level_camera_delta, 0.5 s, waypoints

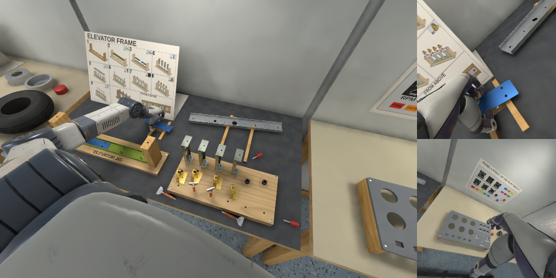R 580 143 -54, 0 100 0, 56 0 83, 96, tips 15 -12 123, 21 106 124, 4 106 125, -13 107 122, -28 104 102. L -248 677 617, -1 100 -1, -40 -1 -91, 20, tips 17 -22 107, 17 -70 108, 6 -44 65, -10 -41 58, -21 -40 52. Base. Camera 699, 0 79 62, 100 0 0

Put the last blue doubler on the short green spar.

R500500499 L464456460500499500485t500493498i501507498m500499498r499499499l500500500 B500500500
